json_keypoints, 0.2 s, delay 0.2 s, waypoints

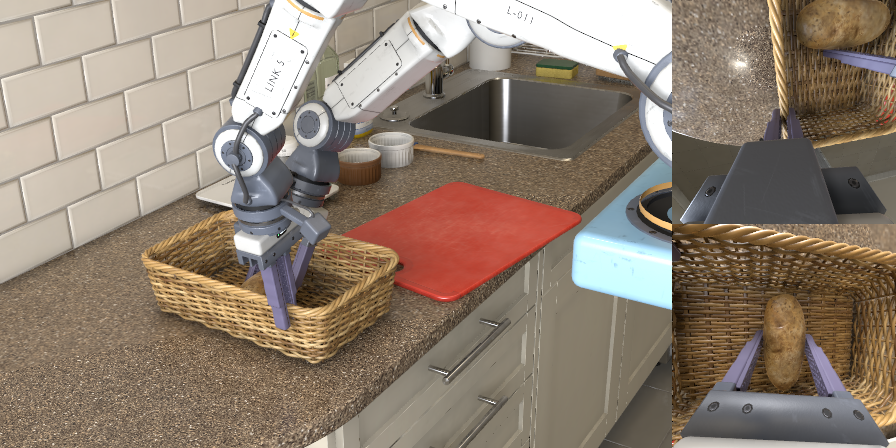R 880 53 34, 21 33 -92, 98 -9 19, 57. L 772 149 72, 0 -16 -99, 0 -99 16, 8. Camera 114 923 641, 54 -73 -40, -81 -58 -4
{"right": {"points": [855.1, 13.7, 144.8, 842.7, 56.9, 27.0, 918.1, 49.7, 41.7]}, "left": {"points": [771.9, 168.2, 190.9, 771.7, 134.9, 74.8, 771.6, 162.2, 70.2]}}

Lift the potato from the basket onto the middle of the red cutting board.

{"right": {"points": [855.4, 13.3, 194.8, 847.6, 55.9, 78.0, 913.2, 50.3, 90.8]}, "left": {"points": [771.3, 167.6, 191.0, 771.5, 136.0, 74.6, 771.5, 161.5, 70.5]}}
